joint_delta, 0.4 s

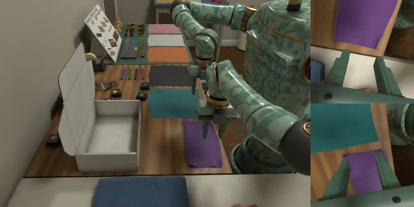R joints 106 28 -100 133 118 -98 51, 335 -81 132, 1 0 -100, -99 12 -1, 40. L joints 96 49 -90 134 120 -109 23, 363 174 131, -1 0 -100, -99 12 1, 40. Torso joints 266. Base. Camera 612 723 648, -10 -82 -57, -99 12 0

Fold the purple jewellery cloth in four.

R500500500501499500501500 L500500500501500500501500 B529498470
